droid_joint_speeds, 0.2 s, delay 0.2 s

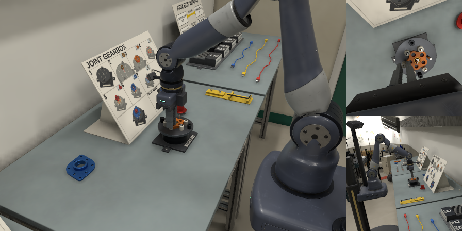R joints 2 29 97 0 54 -1, 466 -16 84, 1 0 -100, -2 -100 0, 13. Torso joints 489. Base. Camera 129 710 584, 36 -78 -51, -91 -41 0

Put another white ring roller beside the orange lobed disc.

[0.00, 0.01, 0.00, 0.00, -0.01, 0.00, 0.93, 0.000, 0.000, 0.000, 0.00]
